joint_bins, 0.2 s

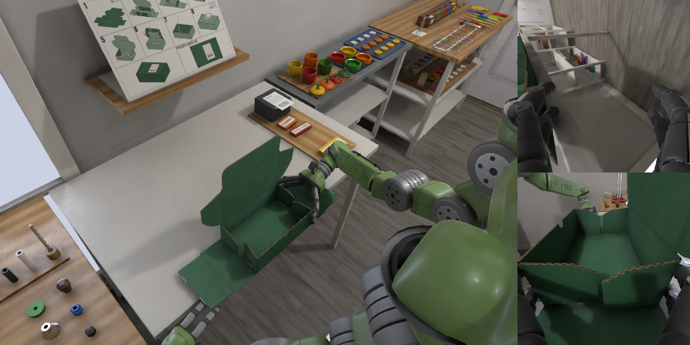R joints 20 5 43 27 118 -132 28, 505 -107 845, 0 97 -26, 100 0 0, 126, tips 19 -90 135, 18 81 141, -18 81 141, -18 -90 136. L joints 46 7 33 33 94 -131 -83, 443 315 740, 21 -79 -58, 0 59 -81, 119, tips 18 68 147, 18 -67 147, -18 -68 147, -18 68 147. Torso joints 691. Base. Camera 114 461 1703, 47 -50 -72, -71 -71 3

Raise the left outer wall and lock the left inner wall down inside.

128 128 128 128 128 128 128 255 128 128 128 128 128 128 128 128 128 128 128 128 126 109 155 138 137 117 147 205 128 125 127 128 132 128 128 132 128 128 124 128 128 128 128 128
